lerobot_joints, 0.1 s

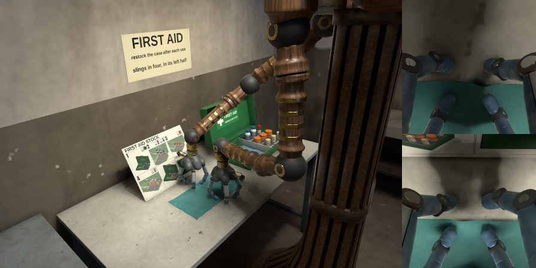R joints -3 50 -99 49 59 -58 -154, 611 111 819, 4 0 -100, -77 -64 -3, 58, tips 0 -38 179, 39 0 179, 1 40 178, -41 -1 178. L joints -31 -14 9 98 3 -87 -27, 392 129 820, -4 0 -100, -65 76 3, 68, tips 0 43 179, 44 0 179, 1 -45 179, -45 1 179. Torso joints 650. Base. Camera -231 1122 1678, 56 -73 -40, -81 -59 -5
{"right_j1.pos": -3.3, "right_j2.pos": 49.8, "right_j3.pos": -99.4, "right_j4.pos": 49.2, "right_j5.pos": 58.9, "right_j6.pos": -58.1, "right_j7.pos": -154.2, "right_grip.pos": 30, "right_thumb_x.pos": 0.0, "right_thumb_y.pos": -38.1, "right_thumb_z.pos": 178.8, "right_index_x.pos": 38.8, "right_index_y.pos": -0.1, "right_index_z.pos": 178.7, "right_middle_x.pos": 0.8, "right_middle_y.pos": 40.0, "right_middle_z.pos": 178.3, "right_ring_x.pos": -40.6, "right_ring_y.pos": -0.9, "right_ring_z.pos": 178.3, "left_j1.pos": -30.9, "left_j2.pos": -13.9, "left_j3.pos": 8.7, "left_j4.pos": 98.3, "left_j5.pos": 2.8, "left_j6.pos": -86.9, "left_j7.pos": -27.4, "left_grip.pos": 35, "left_thumb_x.pos": 0.0, "left_thumb_y.pos": 42.6, "left_thumb_z.pos": 179.2, "left_index_x.pos": 44.0, "left_index_y.pos": 0.2, "left_index_z.pos": 179.0, "left_middle_x.pos": 0.9, "left_middle_y.pos": -44.6, "left_middle_z.pos": 178.7, "left_ring_x.pos": -44.5, "left_ring_y.pos": 0.9, "left_ring_z.pos": 178.7, "t1.pos": 649.8, "forward.pos": 0.0, "left.pos": 0.0, "turn_left.pos": 0.0}

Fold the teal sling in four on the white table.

{"right_j1.pos": -3.2, "right_j2.pos": 49.6, "right_j3.pos": -99.6, "right_j4.pos": 49.4, "right_j5.pos": 58.5, "right_j6.pos": -58.0, "right_j7.pos": -153.8, "right_grip.pos": 26, "right_thumb_x.pos": 0.0, "right_thumb_y.pos": -33.1, "right_thumb_z.pos": 178.8, "right_index_x.pos": 33.8, "right_index_y.pos": -0.1, "right_index_z.pos": 178.7, "right_middle_x.pos": -0.2, "right_middle_y.pos": 36.0, "right_middle_z.pos": 178.3, "right_ring_x.pos": -37.5, "right_ring_y.pos": 0.2, "right_ring_z.pos": 178.4, "left_j1.pos": -30.9, "left_j2.pos": -13.5, "left_j3.pos": 8.8, "left_j4.pos": 97.6, "left_j5.pos": 2.9, "left_j6.pos": -87.2, "left_j7.pos": -27.6, "left_grip.pos": 30, "left_thumb_x.pos": 0.0, "left_thumb_y.pos": 36.6, "left_thumb_z.pos": 179.2, "left_index_x.pos": 39.0, "left_index_y.pos": 0.2, "left_index_z.pos": 179.0, "left_middle_x.pos": -0.1, "left_middle_y.pos": -39.6, "left_middle_z.pos": 178.7, "left_ring_x.pos": -39.5, "left_ring_y.pos": -0.1, "left_ring_z.pos": 178.7, "t1.pos": 649.4, "forward.pos": 0.0, "left.pos": 0.0, "turn_left.pos": 0.0}
